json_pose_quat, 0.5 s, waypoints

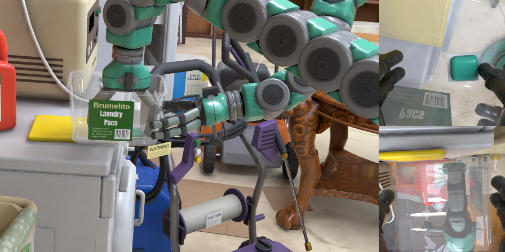R 728 -92 952, 94 26 -22, -27 96 0, 119, tips 0 -68 146, 12 67 147, -12 69 147. L 786 -51 931, 3 -4 -100, -92 -40 -1, 91, tips 0 53 145, 12 -54 147, -12 -54 147. Camera 497 1088 1379, 13 -93 -34, -98 -17 9
{"right": {"position": [0.728, -0.092, 0.952], "rotation": [0.620, -0.108, 0.772, 0.084], "gripper": 0.119, "thumb": [0.000, -0.068, 0.146], "index": [0.012, 0.067, 0.147], "middle": [-0.012, 0.069, 0.147]}, "left": {"position": [0.786, -0.051, 0.931], "rotation": [0.009, 0.836, -0.548, 0.021], "gripper": 0.091, "thumb": [0.000, 0.053, 0.145], "index": [0.012, -0.054, 0.147], "middle": [-0.012, -0.054, 0.147]}}

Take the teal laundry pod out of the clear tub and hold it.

{"right": {"rotation": [0.621, -0.108, 0.772, 0.084], "gripper": 0.104, "thumb": [0.000, -0.042, 0.150], "index": [0.012, 0.044, 0.151], "middle": [-0.012, 0.045, 0.151]}, "left": {"rotation": [0.008, 0.836, -0.548, 0.022], "gripper": 0.058, "thumb": [0.000, 0.041, 0.145], "index": [0.012, -0.032, 0.147], "middle": [-0.012, -0.032, 0.147]}}
